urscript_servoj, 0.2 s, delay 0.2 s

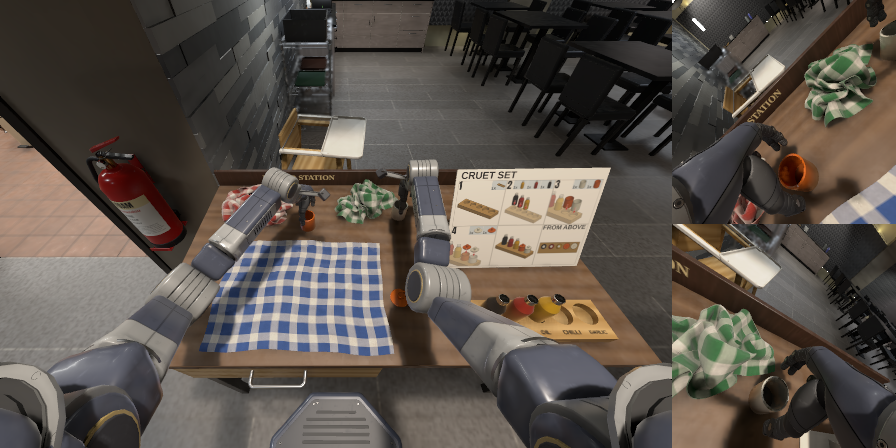R joints -4 56 14 40 -18 -59 10, 729 -230 875, 0 0 -100, 97 -24 0, 76, tips 15 1 125, 24 92 126, 6 92 126, -10 40 66, -22 39 60. L joints 14 54 -51 57 28 -61 18, 677 99 876, 0 0 -100, -98 19 0, 76, tips 15 -1 125, 24 -92 125, 6 -92 126, -10 -40 66, -21 -39 59. Torso joints 601. Base. Head 0 49. Camera 113 0 1460, 66 0 -75, 0 -100 0
servoj([-0.0733, 0.9749, 0.2473, 0.7054, -0.3126, -1.0246, 0.1786]) # right
rq_move(54) # right
set_thumb([0.015, 0.001, 0.125]) # right
set_index([0.024, 0.092, 0.126]) # right
set_middle([0.006, 0.092, 0.126]) # right
set_ring([-0.010, 0.040, 0.066]) # right
set_little([-0.022, 0.039, 0.060]) # right
servoj([0.2404, 0.9478, -0.8887, 0.9934, 0.4902, -1.0597, 0.3178]) # left
rq_move(54) # left
set_thumb([0.015, -0.001, 0.125]) # left
set_index([0.024, -0.092, 0.125]) # left
set_middle([0.006, -0.092, 0.126]) # left
set_ring([-0.010, -0.040, 0.066]) # left
set_little([-0.021, -0.039, 0.059]) # left
set_torso([0.601])
set_base([0.000, 0.000, 0.0000])
set_head([0.0017, 0.8492])

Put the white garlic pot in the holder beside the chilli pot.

servoj([-0.0654, 0.9545, 0.2431, 0.6354, -0.3187, -0.9376, 0.2021]) # right
rq_move(53) # right
set_little([-0.021, 0.040, 0.059]) # right
servoj([0.2348, 0.9226, -0.9200, 0.9315, 0.4946, -0.9814, 0.3178]) # left
rq_move(53) # left
set_ring([-0.010, -0.040, 0.065]) # left
set_torso([0.600])
set_head([0.0030, 0.8491])
